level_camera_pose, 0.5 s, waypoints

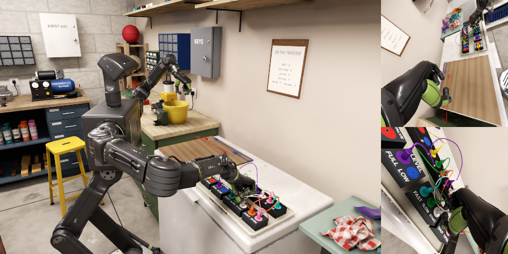R 220 620 821, 24 94 -26, 70 2 72, 0, tips 15 35 104, 19 55 106, 6 43 71, -10 40 63, -21 40 56. L -42 318 1407, 0 100 0, -87 0 50, 12, tips 17 -28 107, 17 -66 108, 6 -44 74, -10 -40 66, -21 -39 60. Base. Camera 686, 0 34 94, 100 0 0
R555655455524594474570502572000t500500500i500500500m500500500r500500500l500500500 L489579602500600500413500550012t500500500i500500500m500500500r500500500l500500500 B500500500

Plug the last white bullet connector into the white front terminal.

R555651455522594473570504571010t503493503i499510502m500500502r500500502l500500502 L497597612496600491405499531012t500501500i501500500
